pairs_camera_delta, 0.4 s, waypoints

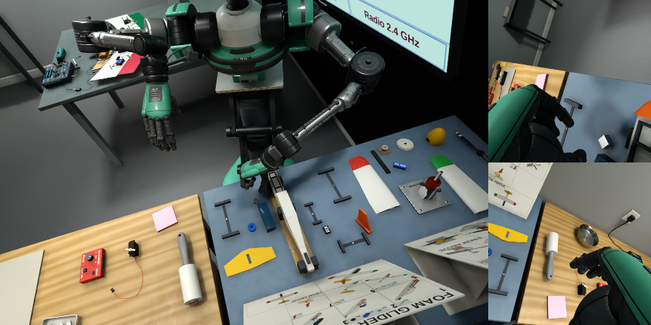R -192 -89 764, 14 59 80, -5 81 -59, 96, tips 15 -12 123, 21 106 124, 4 106 125, -13 107 122, -28 104 102. L 31 84 909, 3 82 58, 94 17 -30, 19, tips 15 -23 125, 15 -70 125, 6 -44 74, -10 -40 66, -21 -39 60. Base. Camera 861, -14 -59 -79

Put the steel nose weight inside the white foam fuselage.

R: position x=+0 y=+0 z=+0 | L: position x=+1 y=+5 z=+4 rotation rx=-0.4 ry=-0.1 rz=+0.2 grip=+1 thumb thumb_x=+1 thumb_y=-1 thumb_z=-1 index index_x=+0 index_y=+1 index_z=+0 middle middle_x=+0 middle_y=+0 middle_z=+0 little little_x=+0 little_y=+0 little_z=+0 | base forward=+0 left=+0 turn_left=+0.0
